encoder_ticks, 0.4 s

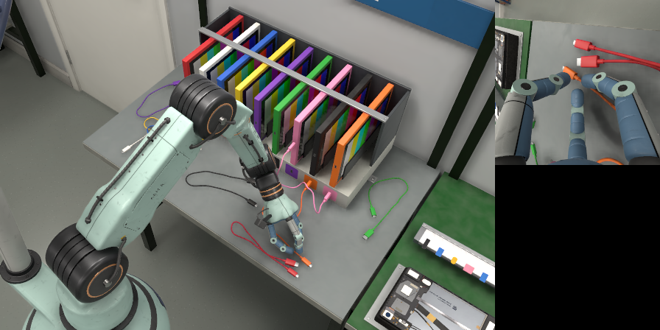R joints 6 47 104 121 -54 155, 395 -227 30, -26 -69 -68, 24 64 -73, 16, tips 0 -19 147, 12 7 146, -13 7 147. Torso joints 281. Base. Camera -185 -526 1205, 48 38 -79, 61 -79 -1
2120,2588,3234,3420,1430,3811,16,0,-19,147,12,7,146,-13,7,147,281,0,0,2048

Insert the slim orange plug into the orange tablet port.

2133,2592,3228,3412,1434,3806,16,0,-20,147,12,7,146,-13,7,146,281,0,0,2048
